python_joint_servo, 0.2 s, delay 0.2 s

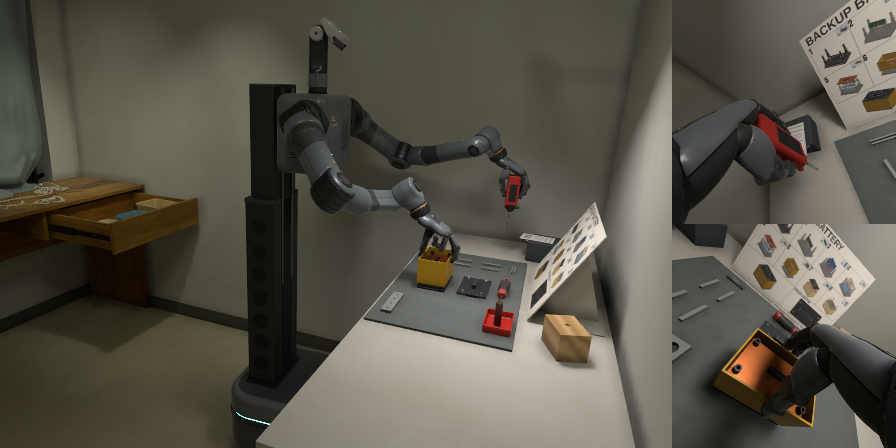R joints 38 49 -76 119 10 -77 91, 490 -75 101, 0 -1 -100, 100 -6 0, 81, tips 17 -4 124, 28 94 125, 6 94 125, -14 43 56. L joints 37 41 -26 91 28 -77 40, 694 284 244, 1 2 -100, -99 -16 -2, 36, tips 13 -21 123, 26 -72 125, 6 -75 125, -14 -67 121. Torso joints 691. Base. Camera 654 -1564 613, -31 91 -28, 94 33 3
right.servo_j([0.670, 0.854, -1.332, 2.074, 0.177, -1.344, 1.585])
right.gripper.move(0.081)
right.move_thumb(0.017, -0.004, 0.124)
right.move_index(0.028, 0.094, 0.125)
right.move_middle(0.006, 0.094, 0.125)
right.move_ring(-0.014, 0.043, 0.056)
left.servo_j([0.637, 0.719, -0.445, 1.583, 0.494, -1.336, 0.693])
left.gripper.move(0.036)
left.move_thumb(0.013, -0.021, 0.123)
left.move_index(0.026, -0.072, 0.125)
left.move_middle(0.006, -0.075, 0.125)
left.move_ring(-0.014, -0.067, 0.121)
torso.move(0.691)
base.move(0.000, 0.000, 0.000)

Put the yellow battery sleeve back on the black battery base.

right.servo_j([0.666, 0.852, -1.334, 2.070, 0.173, -1.342, 1.588])
right.gripper.move(0.066)
right.move_thumb(0.019, 0.020, 0.127)
right.move_index(0.027, 0.080, 0.126)
right.move_middle(0.006, 0.080, 0.124)
right.move_ring(-0.014, 0.043, 0.057)
left.servo_j([0.637, 0.720, -0.444, 1.588, 0.494, -1.340, 0.694])
left.gripper.move(0.021)
left.move_thumb(0.018, -0.053, 0.113)
left.move_index(0.024, -0.052, 0.120)
left.move_middle(0.006, -0.062, 0.122)
left.move_ring(-0.015, -0.067, 0.121)
